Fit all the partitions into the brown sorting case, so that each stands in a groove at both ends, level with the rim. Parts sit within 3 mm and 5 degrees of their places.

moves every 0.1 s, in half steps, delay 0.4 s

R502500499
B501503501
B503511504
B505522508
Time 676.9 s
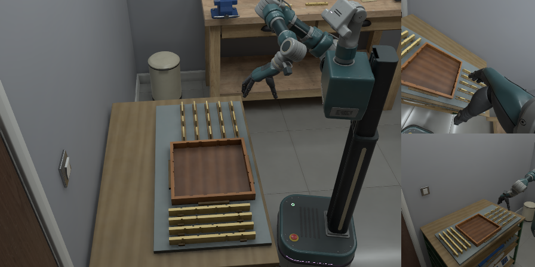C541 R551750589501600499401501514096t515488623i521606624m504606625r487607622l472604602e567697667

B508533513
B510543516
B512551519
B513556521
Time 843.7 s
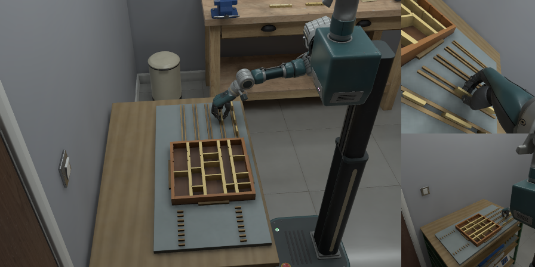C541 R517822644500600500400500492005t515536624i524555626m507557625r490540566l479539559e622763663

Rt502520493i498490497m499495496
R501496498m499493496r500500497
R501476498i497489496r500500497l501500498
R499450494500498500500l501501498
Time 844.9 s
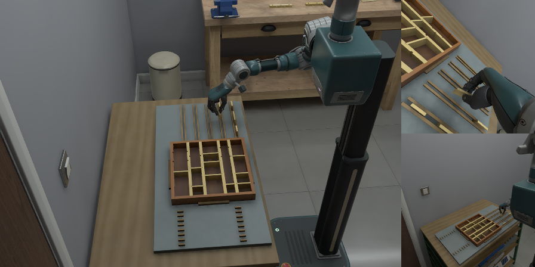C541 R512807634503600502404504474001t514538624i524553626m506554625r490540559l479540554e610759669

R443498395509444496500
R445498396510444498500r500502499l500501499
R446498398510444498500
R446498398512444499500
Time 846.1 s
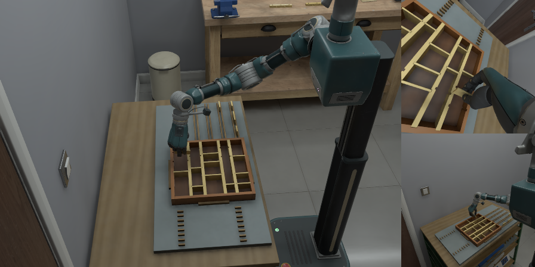C541 R474808572496596528491528404001t514538624i524552626m506554625r490543556l478542551e544753625

hold
hold
hold
hold
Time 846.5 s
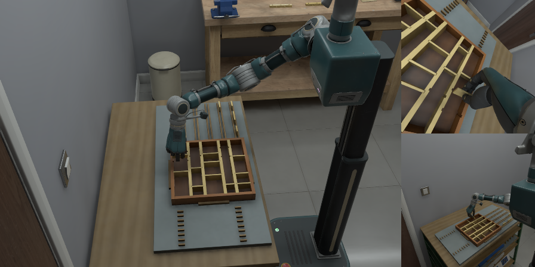C541 R473810569494596529497529404001t514538624i524552626m506554625r490543556l478542551e542752621

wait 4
R502500500493510498500
R500504502487520497500
R502510501
R503514497
R506512490500502500500
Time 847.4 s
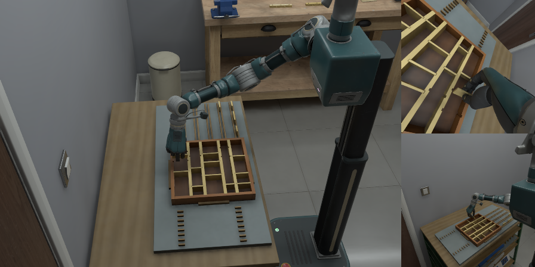C541 R473810569495596528496528404001t514538624i524552626m506554625r490543556l478542551e542752621

R505506488
R504502493497500495500
R502502500491498490500
R500502502485490489500
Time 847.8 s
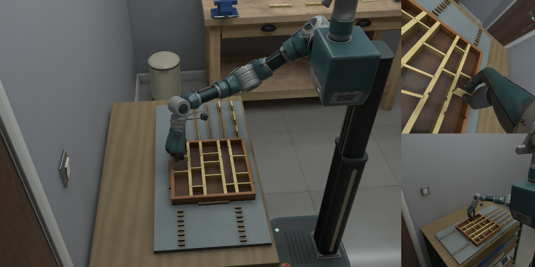C541 R473813569498597524488523403001t514538624i524552626m506554625r490543556l478542551e543754622

R501502504479482491500
R500502510468488496500
R500502516461496500500
R501502514473500500500
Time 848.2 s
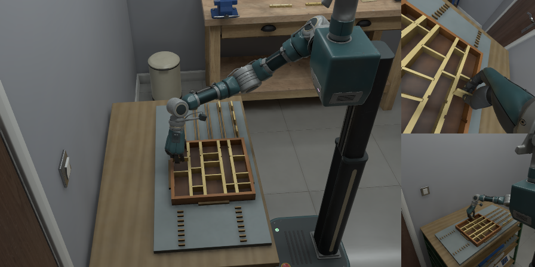C541 R473813568503598519490519402001t514538624i524552626m506555625r490543556l478542551e543753620

hold
hold
R501514498
R502528500
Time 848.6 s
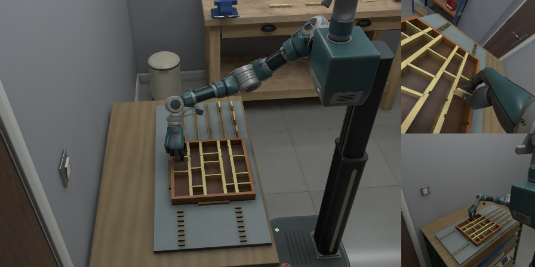C541 R473814570505600496497496400001t514538624i524552626m506555625r490543556l478542551e543754621

R504530499
R504524499500500500500
R504514499
R502504500
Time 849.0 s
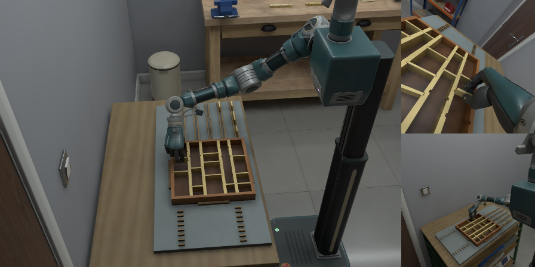C541 R473816570505600494497494400001t514538624i524552626m506554625r490543556l478542551e544754621

hold
hold
R502500500t502513496i498492497m500494497
Rt501504499i499497499m500498499
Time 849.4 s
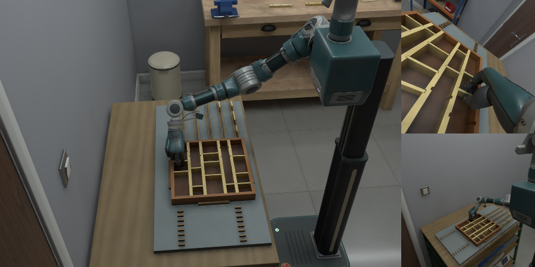C541 R473820570505600494497494400001t514538624i524552626m506554625r490543556l478542551e543754619

Rt500499500i500501500m500501500
Rt500499500i500501500
Rt500498500i500502500m500502500
Rt500498500i500502500m500502500
R504498499t500495500i500507500m500506500r500499501l500499501
Rt500492500i499512499m500509500r500499502
Rt501495500m500507500r500498506l501498505
R504490499i500505499r500499504l500499503
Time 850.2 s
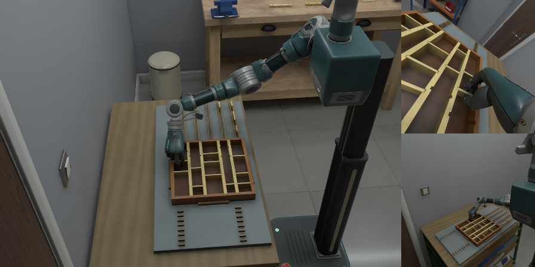C541 R473821570505600494497494400005t514535625i524554626m506556625r490543556l478542551e543754619

R504470501r500499507l501499506
R510454514500506500500r500499505
R523456550500522500500l501499504
R540470585500538502500
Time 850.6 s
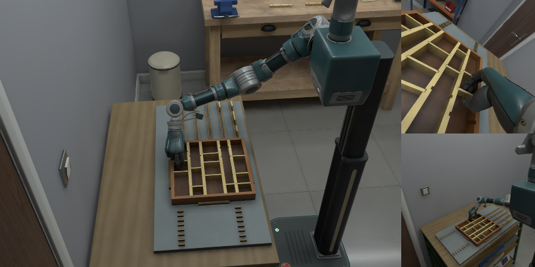C541 R473821570505600494497494400021t514529625i523565625m506565625r490542558l478541553e543754619

R551486605500546502500r500500501
R554496608502548500500
R551500607502548500500
R549500605502548500500
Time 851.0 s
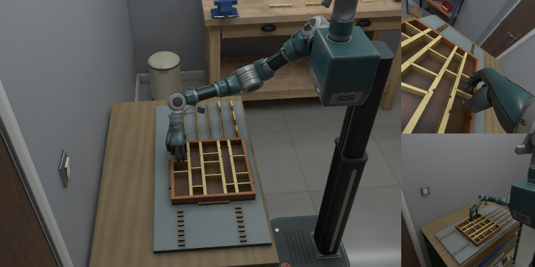C541 R474813575504600494490495401022t515529624i524566625m506565625r490540565l479539559e548757628

R550500607502548500500
R550500609502548500500
R552500609502546500500
R551500607504546499500
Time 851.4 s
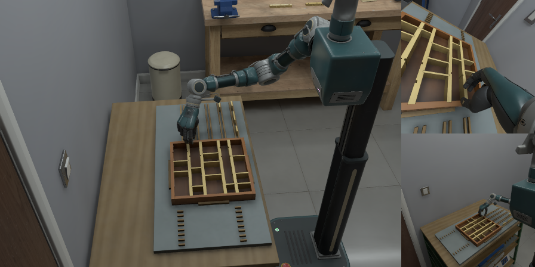C541 R485811598501600495457496410022t515529625i524566625m506565625r490540566l479539559e569763649

R549500607504548499500e587482536
R549500607504548499500e585484526
R551500607504548499500
R551500607504546499500
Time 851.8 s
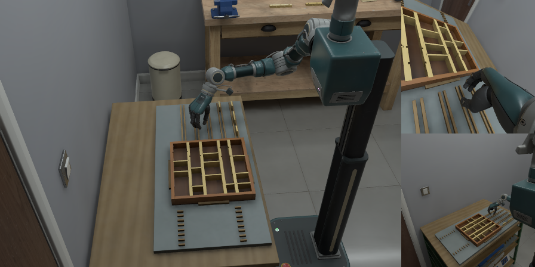C541 R496811622500600496428497431022t515529625i524566625m506565625r490540566l479539559e590761664

R549502605501546498500
R544508594501542498500
R533520566501530498500
R520526538502518500500
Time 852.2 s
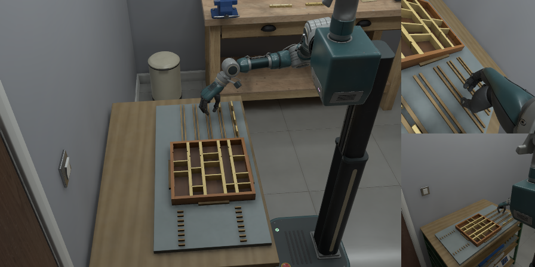C541 R506811646499600498408498461022t515529625i524566625m506565625r490540566l479539559e609757671

R508518515502508500500
hold
hold
hold
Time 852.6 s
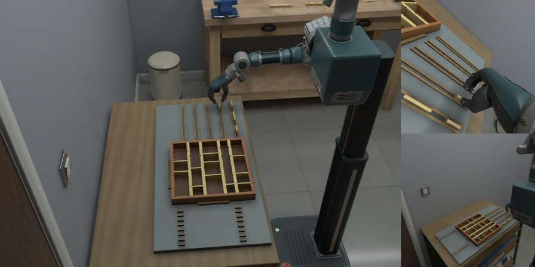C541 R515813666500600499401500489022t515529625i524565625m506565625r490540566l479539559e621755671

hold
hold
hold
R499498496
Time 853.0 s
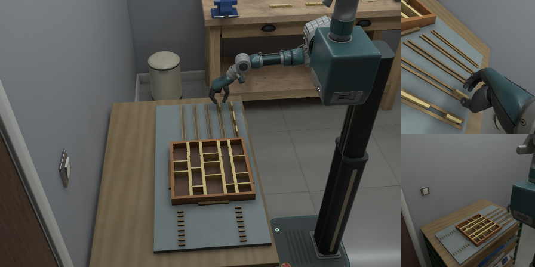C541 R516816668500600500400500493022t515529625i524565625m506565625r490540566l479539559e622756670

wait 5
R501518498t500505500i500496500m500495500
R500534498
R500530498t500505500i500496500m500495500
R501516498t500505500i500496500m500494500
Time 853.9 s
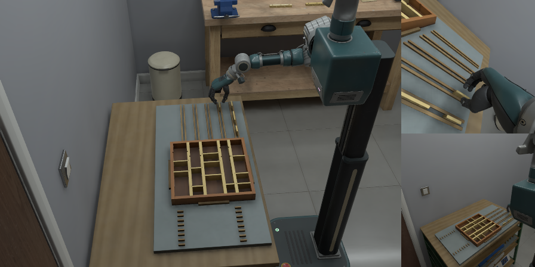C541 R516816668500600500400500493022t515529625i524565625m506565625r490540566l479539559e621756670

Rt500505500i500496500m500495500
R501500498t500505500i500496500m500494500
Rt500505500i500495500m500494500
Rt500500499i500495500m500499499
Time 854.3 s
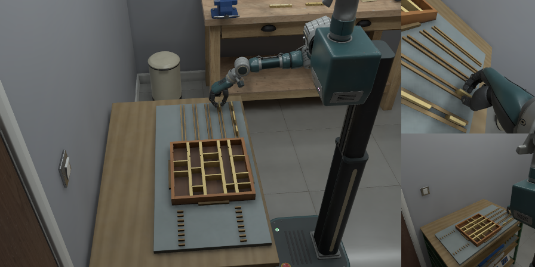C541 R516821668500600500400500493012t515534625i524561625m506560626r490540566l479539559e621758669

Rt500500499i500495500
R502500500t500507498i499499499m499496498
Rt501515496i499498498m499493498r500500498l500500498
Rt502521493i498495497m499490496r500500497
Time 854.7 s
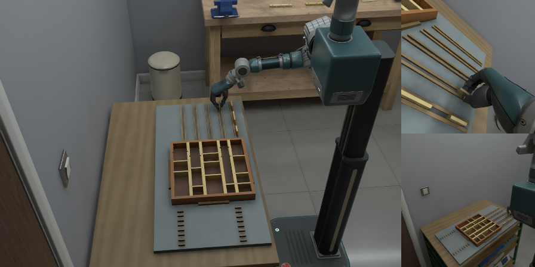C541 R516821668500600500400500493003t515537625i524556626m507555627r490540566l479539559e620758668

R501494498t502520493i498492497m499490495l501500497
R501474498i498491497m499489495r500500497
R500450492502498500500r500500497l501501497
R491434465501486498500m500489495r500500497
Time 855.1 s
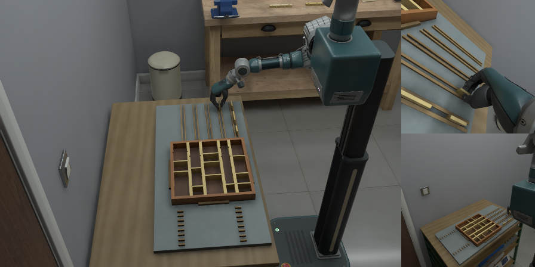C541 R516822668500600500400500493002t515539624i524556625m506555626r490540565l479539558e620758668

R480430435503472495500e467480525
R470454404504458493500t501518493r500500497l500500498e441490519
R465484383506450490500e422502509
R463498377508446490500e410510496
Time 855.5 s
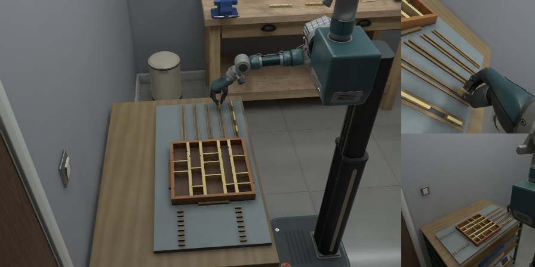C541 R516815666501600500400501491001t515539625i523556625m505554626r490540561l479540555e621756670

R463500375508444492500r499501498l500501498e404516479
R463500375509444494500e403522465
R465498375509446494500
R467498374509446496500r500501499l500501499
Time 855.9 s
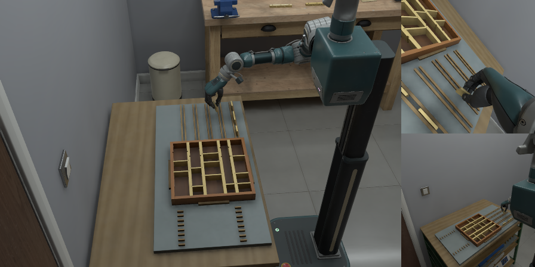C541 R509807646506600505409507460001t515539625i523556625m506554626r491540558l479540553e610755674

R467498376510446498500
R467498376512446497500
R467498376512446497500r500502499
R467498378510448500500
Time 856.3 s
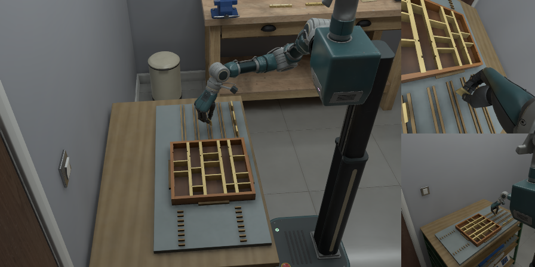C541 R501807620507599515433516428001t515539625i523556625m506554626r490541557l479541551e588759666

R471500386511450501500
R478508411509460502500
R487514439505474503500
R495512470502488501500
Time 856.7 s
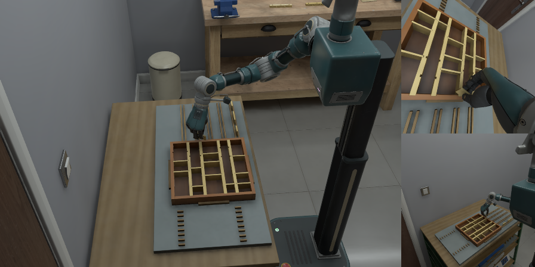C541 R493807594501597526468525409001t515539625i523556625m506554626r490543556l478542551e567761651

R500504490500496502500
hold
hold
R502498500
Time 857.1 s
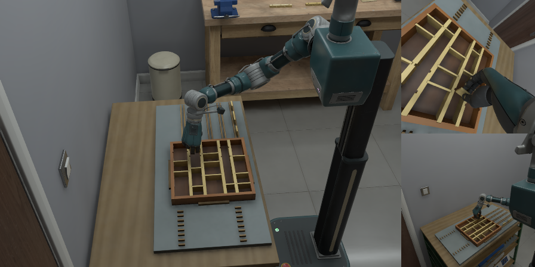C541 R488809577493595530492530405001t515539625i523556625m506554626r490543556l478542551e554760636

hold
hold
R504500499
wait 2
R502498500t500518493
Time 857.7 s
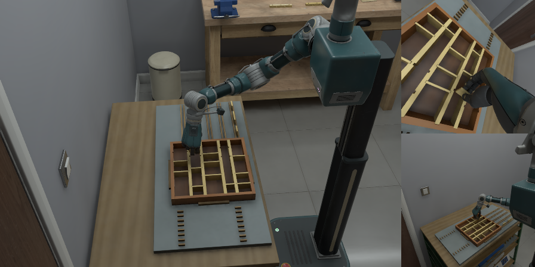C541 R488810577492595530493530405001t515539625i523556625m506554626r490543556l478542551e554760635

hold
hold
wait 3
R504510499494490500500
R506518499489484499500
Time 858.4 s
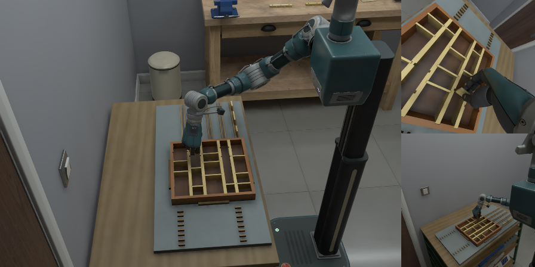C541 R488810577492595530493530405001t515539625i523556625m506554626r490543556l478542551e554760635

R507514494492488500500
R508506490
R504502491496498493500
R500502498492498485500
R498502500486488485500
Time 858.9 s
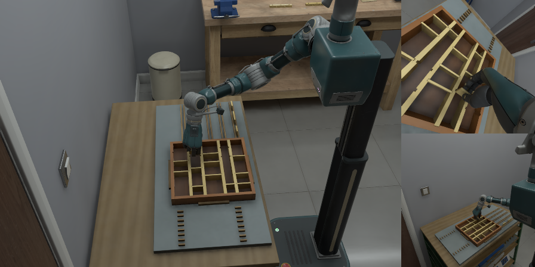C541 R488812577491596525500525403001t515539625i523556625m506554626r490543556l478542551e554760635

R501502504479478489500
R501504512468482496500
R500504516461494500500
R501504512473500500500
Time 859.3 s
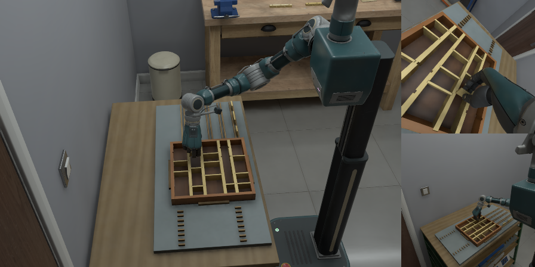C541 R488813576497598520504520402001t514539625i523555625m506554626r490543556l478542551e554760634

hold
R500500498
hold
R502500500500500500500
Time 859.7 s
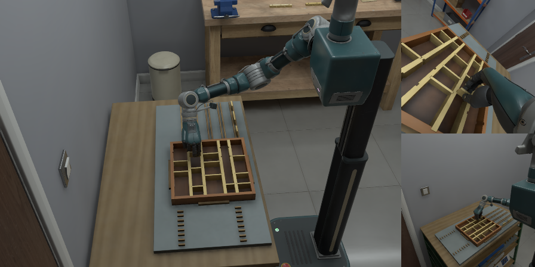C541 R488814578499600496514496401001t515539625i523555625m506554626r490543556l478542551e555760635

R504512499
R504526499
R504532499
R502526500
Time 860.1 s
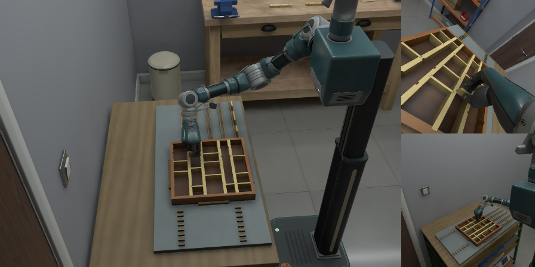C541 R488814577499600495514495401001t515539625i523555625m506554626r490543556l478542551e555761636

R502514500
R502504500
hold
hold
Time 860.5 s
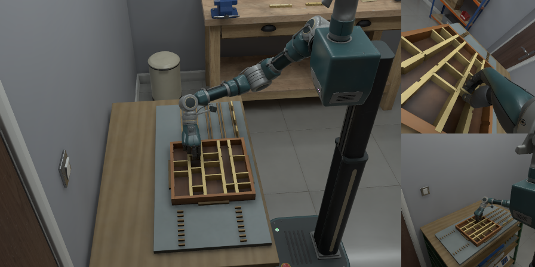C541 R488820578499600494514495401001t515539625i523555625m506554626r490543556l478542551e556762634

Rt500509497i499495498m500495497
R502500500t499500500i500499500m500499500
Rt500499500i500501500m500501500
Rt500498500i500502500m500502500
Rt500498500i500502500m500502500
Rt500498500i500503500m500503500
Rt500493500i500508500m500509499r500498504l500499503
Rt500492500i500508500
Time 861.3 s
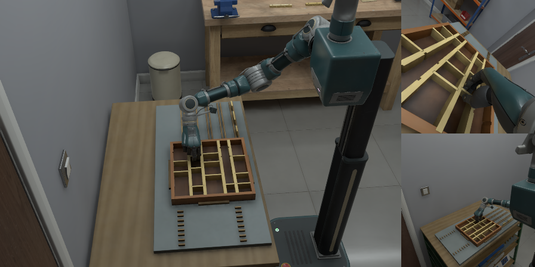C541 R488820578499600494514495401003t515538625i524556626m506555627r490543556l478542551e556762634

R503488497i500505500r500498507l501498506
R504464499500502500500i500501500l500499503
R513452509500512500500r500500503
R532460529502532500500r500500502l500500502
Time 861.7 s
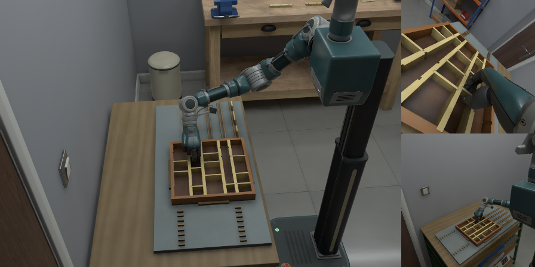C541 R488821578499600495514495401011t515535625i523561626m506560626r490543556l478541551e556762634

R552474545501548498500r500500502
R561486553500558498500e601524567
R561496555500560500500r500500502l500500502
R559500553502560500500
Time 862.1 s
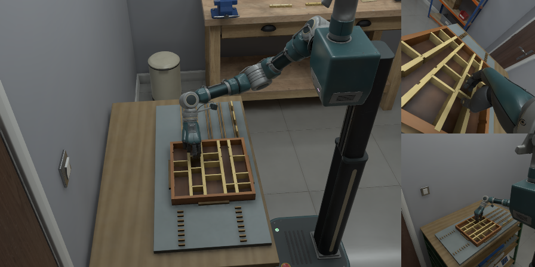C541 R489815579498600495510495401022t515528625i523565626m506566625r490541563l478540556e557762637

R558500551501560498500l501500501
R559500553500560498500
R561500555500560498500e608504518
R561500553501558498500e608504502
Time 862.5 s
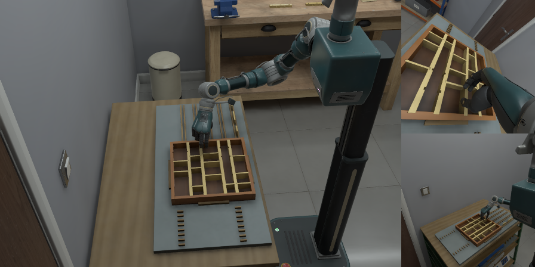C541 R500811590497600497470496405023t515528625i523565626m506566625r490541565l478539558e578766652

R561500553501558496500e606504488
R559502553501560496500
R559504553501560498500
R559504553501560498500
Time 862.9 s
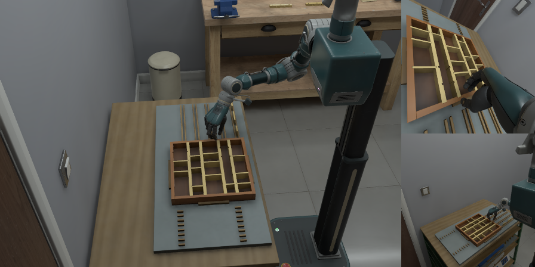C541 R513811602497600498432497427023t515528625i523565626m506566625r490541566l479540559e601767660

R553508549501554498500
R539522533501538498500
R521530517501522498500
R508520506
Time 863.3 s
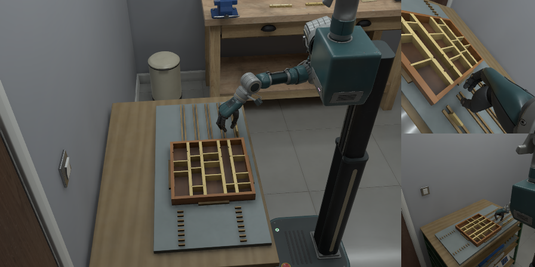C541 R525811614499600499407498463023t515528625i523565626m506566625r490541566l479540559e624768654

hold
hold
hold
hold
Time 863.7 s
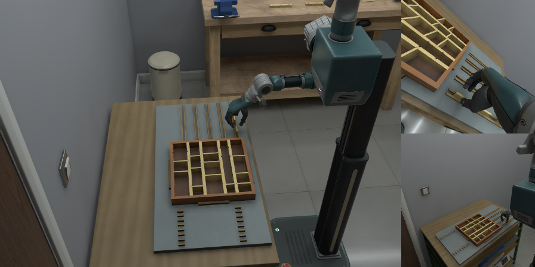C541 R534815622500600500400500492023t515528625i523565626m506566625r490541566l479540559e638768645

hold
R499502496
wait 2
R500500498
hold
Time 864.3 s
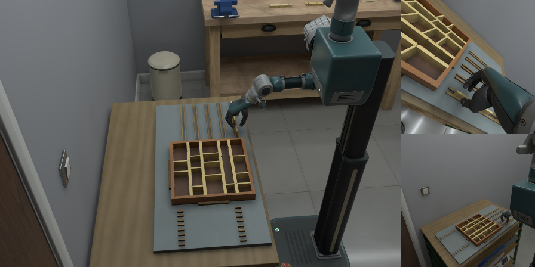C541 R534815622500600500400500493023t515528625i523565626m506566625r490541566l479540559e638768644

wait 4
R500520498t500506500i500495500m500495500
R499538496t500507500
R499532496i500494500m500495500
R500516498500500500500t500506500i500494500m500494500
R502508500t500506500i500494500m500495500
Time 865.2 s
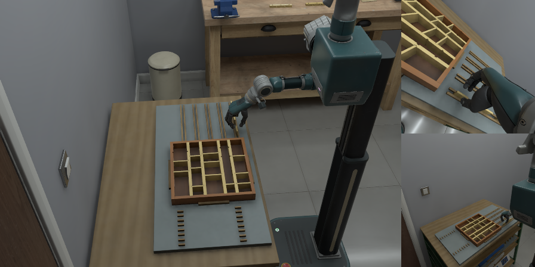C541 R534816622500600500400500493022t515528625i523565626m506566625r490541566l479540559e638769644

Rt500506500i500494500m500494500
R501500498i500493500m500494500
Rt501506498i500497499m500498499
Rt501513495i499495497m500496497r500500498l500500499
